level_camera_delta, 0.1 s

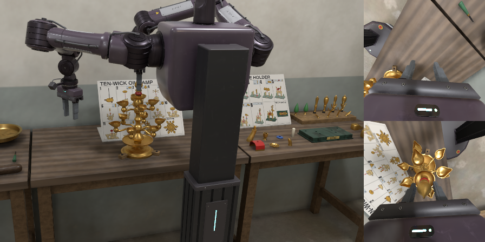R -159 441 1578, -1 100 0, 12 0 -99, 45. L -435 563 1503, 0 100 0, -81 0 59, 48. Base. Camera 1536, 2 35 94, 100 -6 0

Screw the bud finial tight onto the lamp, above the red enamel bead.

R500500501500445499500 L500500500 B500500500
